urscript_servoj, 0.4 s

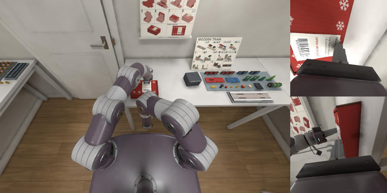R joints -44 47 63 77 43 -87 -86, 464 -14 90, 99 0 -15, -15 -1 -99, 0. L joints -23 64 10 59 -21 26 -50, 636 -12 88, 40 1 -91, 91 0 40, 0. Torso joints 751. Base. Head 0 57. Camera 11 0 813, 54 0 -84, 0 -100 0
servoj([-0.7624, 0.8132, 1.1053, 1.3516, 0.7512, -1.5162, -1.4941]) # right
rq_move(255) # right
servoj([-0.3954, 1.1221, 0.1722, 1.0314, -0.3722, 0.4583, -0.8731]) # left
rq_move(255) # left
set_torso([0.751])
set_base([0.000, 0.000, 0.0000])
set_head([-0.0005, 1.0002])

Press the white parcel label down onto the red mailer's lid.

servoj([-0.7383, 0.9124, 1.0760, 1.2717, 0.7267, -1.4793, -1.5033]) # right
rq_move(254) # right
servoj([-0.3942, 1.1302, 0.1713, 1.0269, -0.3658, 0.4572, -0.8796]) # left
